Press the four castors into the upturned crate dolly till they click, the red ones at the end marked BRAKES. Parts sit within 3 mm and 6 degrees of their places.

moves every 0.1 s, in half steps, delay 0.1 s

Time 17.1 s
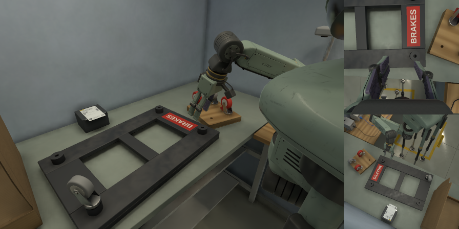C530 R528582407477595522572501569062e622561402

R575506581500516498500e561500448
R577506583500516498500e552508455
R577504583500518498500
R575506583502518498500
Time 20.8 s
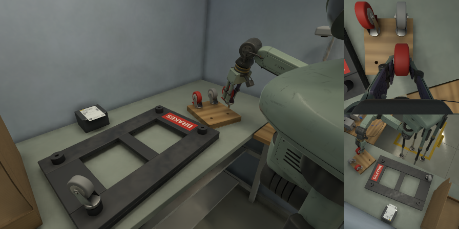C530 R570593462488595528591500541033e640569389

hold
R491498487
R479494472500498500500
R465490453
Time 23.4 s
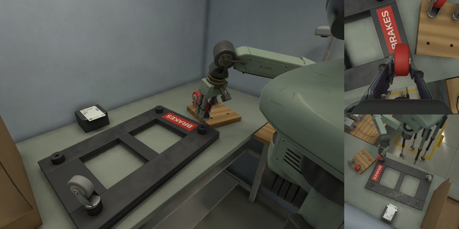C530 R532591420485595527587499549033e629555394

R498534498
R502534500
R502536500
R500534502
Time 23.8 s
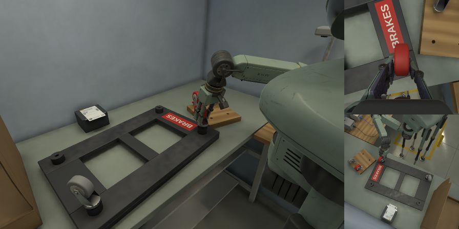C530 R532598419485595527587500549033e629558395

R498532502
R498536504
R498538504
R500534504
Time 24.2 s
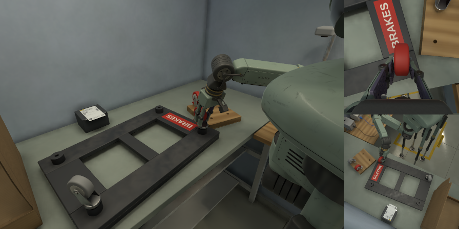C530 R531600419484595528587500550033e629559396

R500516502
R500500500
R502492500
R502486500
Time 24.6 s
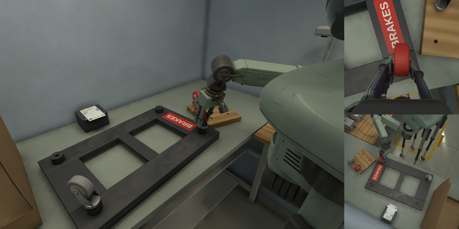C530 R531601419484595528587500549033e630560395

hold
hold
hold
R502490500500500500511
R502492500
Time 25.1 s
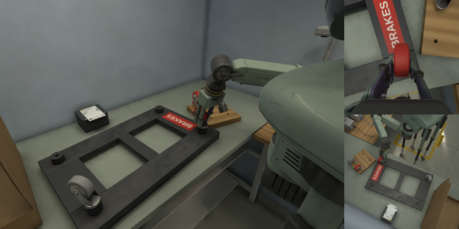C530 R531600419485595527587500549033e629559396

hold
hold
hold
hold
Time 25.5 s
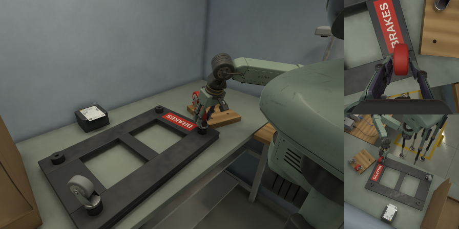C530 R532599419485595527587500549044e630559395

hold
hold
R500482500500500500518
R500460500e493476493
R500430502
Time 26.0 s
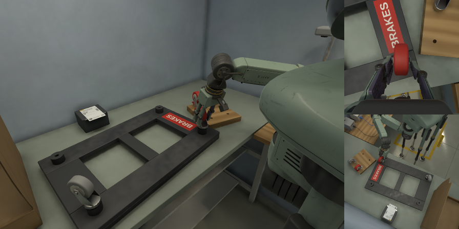C530 R532598419485595527587500549045e629559395

R501410506
R502408522
R504422542500502500500
R509450569502504500500
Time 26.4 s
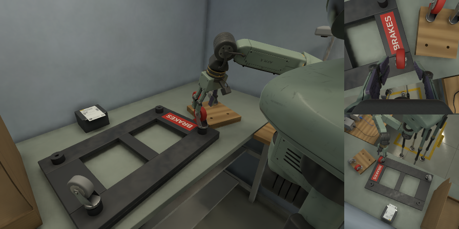C530 R532582421485595527587500550062e627552394

R511480589504506502500
R514508601506506501500
R517526609506506503500
R515534609506506503500
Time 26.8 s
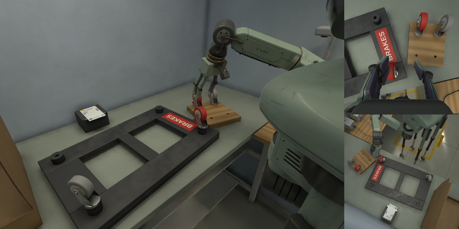C530 R534576438485594529589500547062e624552396

R515536607506506501500
R514534601506506501500
R513530589506506501500
R511524567
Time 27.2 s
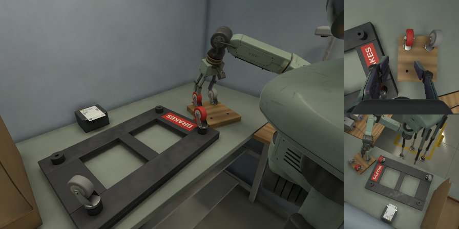C530 R537582460485593532590500543062e622557401

R506516544504502502500
R502508522
hold
hold
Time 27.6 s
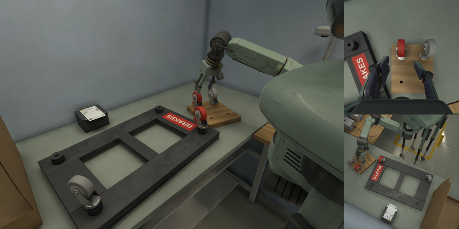C530 R539586470484593535591500541062e620560403

hold
hold
R496516504
R493534511
R490556521
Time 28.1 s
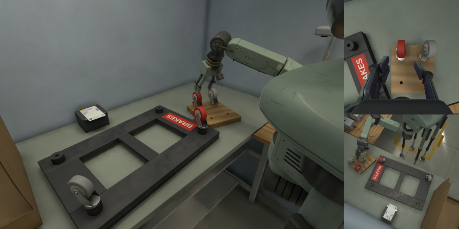C530 R539587470484592535591500541062e620560403

R489572525
R487574526
R488562523500500500460
R492546519500502500460
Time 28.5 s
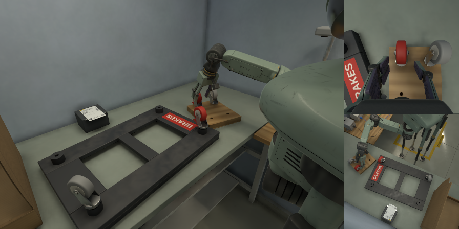C530 R536600475484592535591500541062e619567406

R495532513500500500460
R497518506500500500460
R498508502500500500460
R500502500500500500462
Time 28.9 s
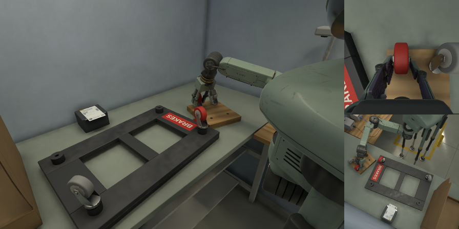C530 R535608478485593535591500541038e618570408

R500498500
R500486500
R500466500
R500442500
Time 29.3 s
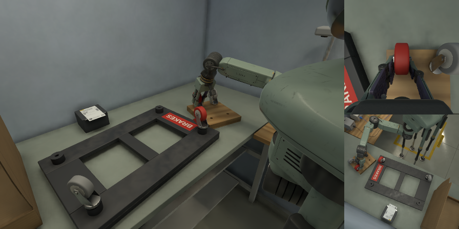C530 R535607478485593534591500541033e618570408

R500430500
R500442498
R500462498
R500480500
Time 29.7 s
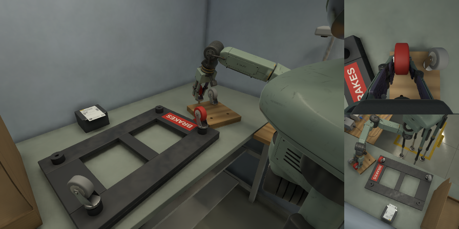C530 R535595478485593534591500541033e615564407

hold
hold
hold
R483498496
R461494492500498500500
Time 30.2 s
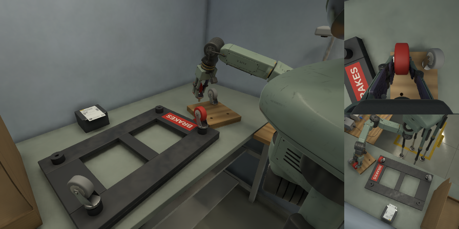C530 R535593478485593534591500541033e615563407

R432490485502496500500
R413486479502494500500
R401484476500494500500
R397484476500494500500
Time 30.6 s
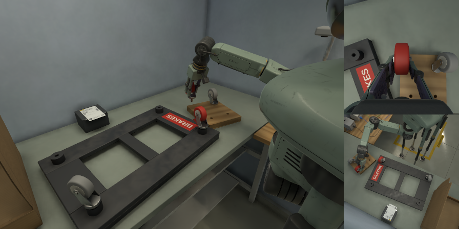C530 R522591475484592535590499543033e607560410

R395484475500492502500
R403484476502492502500
R422488482
R446490487500498500500
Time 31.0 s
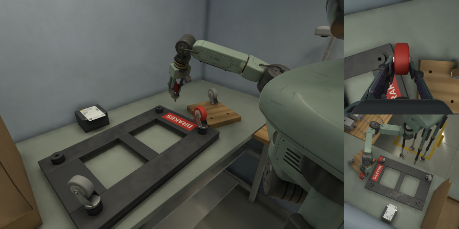C530 R501588470482593533588500548033e591557414

R471494493500498500500
R488496497
hold
hold
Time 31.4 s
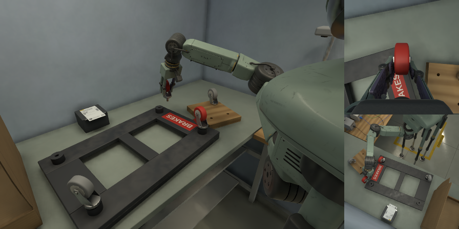C530 R493587469482593533587499549033e584556415

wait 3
R483502494
R467506489
R454510487
R454514487500500502500
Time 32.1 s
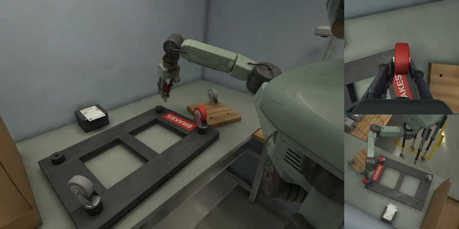C530 R490588468482593533587500549033e581556415

R469520489
R485526495
R496530500
R500532500
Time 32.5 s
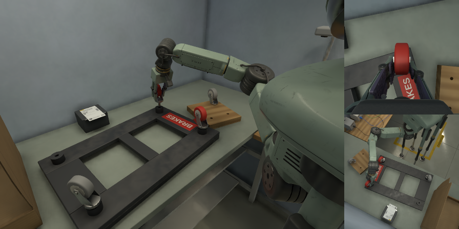C530 R483592466481592533587500549033e577558416

R500534498
R500534500
R500532502
R500532502
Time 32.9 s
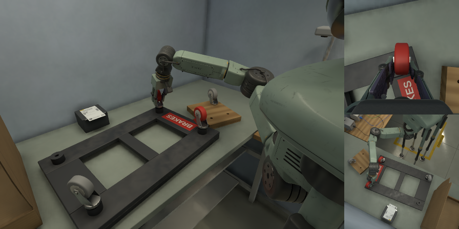C530 R483600466481592533587500549033e578561417

R498542502
R498550504
R498550504
R498546504
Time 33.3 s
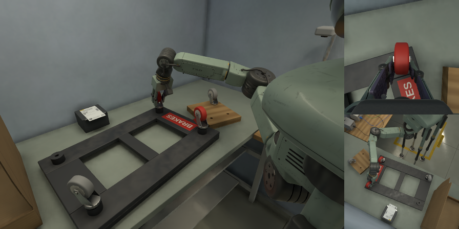C530 R483600466480591536587500549033e579562417

R500526502
R500506502
R500496500
R500490500
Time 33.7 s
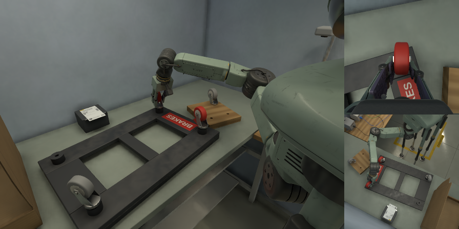C530 R483600466480592535587500549033e579562417

R500488500
hold
hold
R500492500500500500511
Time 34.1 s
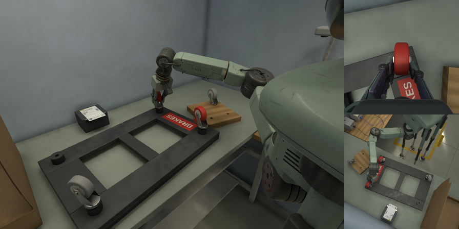C530 R483600466481592533587500549033e579561417

R500494500
hold
hold
hold
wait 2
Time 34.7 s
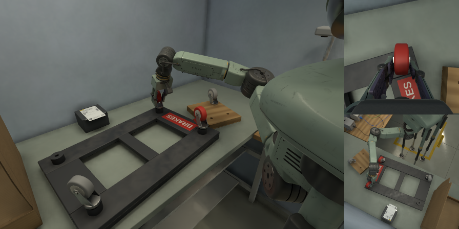C530 R483599466481592534587500549040e578561417

hold
hold
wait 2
R505484493500500498518
R509462485
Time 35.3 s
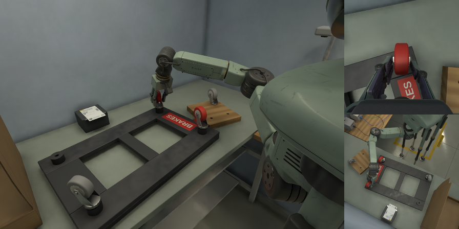C530 R483600466481592533587500549044e578561417

R516432476500500500500
R523414470e513478491
R544412475e523490494
R563424484e539488490
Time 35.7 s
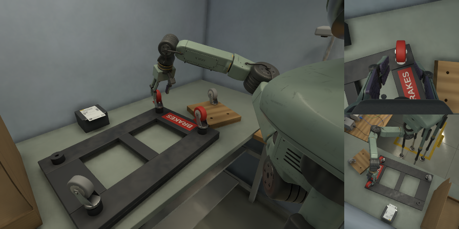C530 R487585460481592533587500549062e580556415

R584448499500502500500
R598474512500504500500
R607498527500506500500
R606516533500504500500
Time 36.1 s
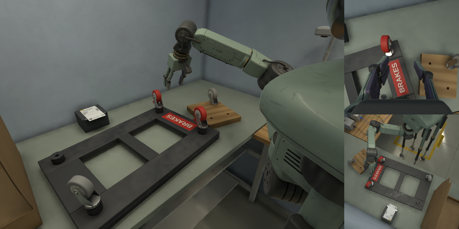C530 R505575461481592534588500548062e592554413

R606522533502504500500
R604522534502504500500
R606520535502504500500
R604520534500504500500
